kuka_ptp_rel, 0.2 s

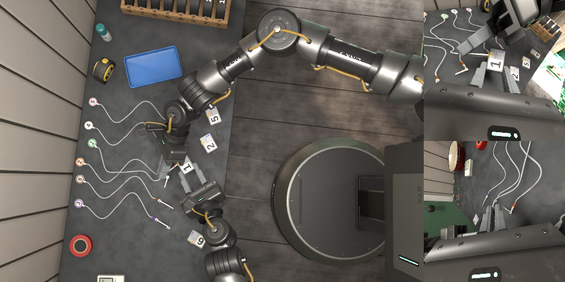R joints 78 30 -98 70 -25 19 -57, 692 -99 81, 29 75 -60, 36 -67 -65, 5. L joints 76 14 -103 86 -12 -15 -89, 616 -103 84, 41 -75 -52, -84 -53 11, 34. Torso joints 766. Base. Camera 557 -89 1372, 0 -8 -100, -100 -2 0

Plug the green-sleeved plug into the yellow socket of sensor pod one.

R: PTP_REL {A1 -0.37, A2 -0.23, A3 0.40, A4 -1.55, A5 -0.80, A6 2.50, A7 1.03}
R: GRIP(0.0)
L: PTP_REL {A1 -0.02, A2 -0.16, A3 0.00, A4 -0.30, A5 -0.05, A6 0.15, A7 0.02}
L: GRIP(0.0)
